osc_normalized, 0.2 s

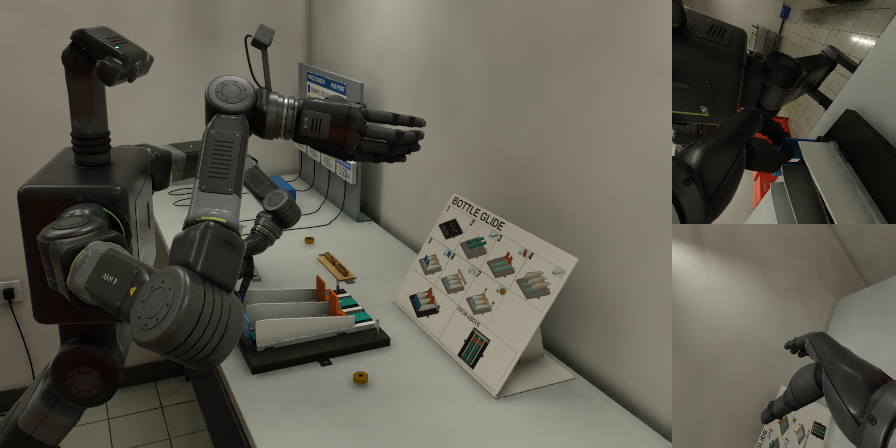R 470 -244 547, 83 54 -11, 54 -84 -8, 96, tips 15 -12 123, 21 106 124, 4 106 125, -13 107 122, -28 104 102. L 237 114 90, 0 -55 -84, 97 21 -13, 0, tips 15 -42 124, 23 -54 125, 6 -54 125, -10 -43 56, -22 -42 51. Base. Camera 275 -1138 721, 13 93 -35, 99 -13 2

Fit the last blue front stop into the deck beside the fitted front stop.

[0.000, 0.000, 0.000, 0.000, 0.000, 0.000, -1.00, 0.000, 0.000, 0.000, 0.000, 0.000, 0.000, 0.000, 0.000, 0.000, 0.000, 0.000, 0.000, 0.000, 0.000, 0.000, -0.003, -0.004, -0.024, 0.000, 0.000, 0.000, 1.00, 0.000, 0.000, 0.000, 0.000, 0.000, 0.000, 0.000, 0.000, 0.000, 0.000, 0.000, 0.000, 0.000, 0.000, 0.000, 0.000, 0.000, 0.000]
